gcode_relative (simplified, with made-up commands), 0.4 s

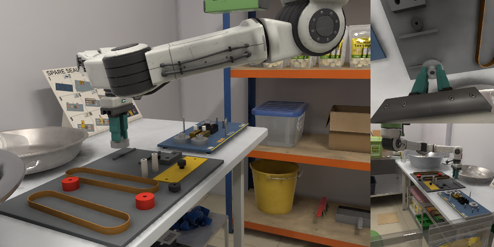R 867 -25 80, 0 0 -100, -1 100 0, 23. Base. Camera 206 779 348, 46 -86 -23, -88 -47 -4

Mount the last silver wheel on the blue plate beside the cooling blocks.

G91 G1 X-39.0 Y-96.2 Z12.9 A0.0 B0.0 C0.0 S13.2
